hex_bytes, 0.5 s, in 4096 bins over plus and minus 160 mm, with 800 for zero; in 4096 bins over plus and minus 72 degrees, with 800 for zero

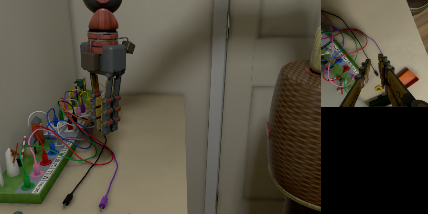R -132 297 667, -5 100 -6, 83 1 -55, 21. Base. Camera 433, 0 36 93, 100 1 0

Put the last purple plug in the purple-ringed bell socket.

491ABCB087C17FC528D6A800800800
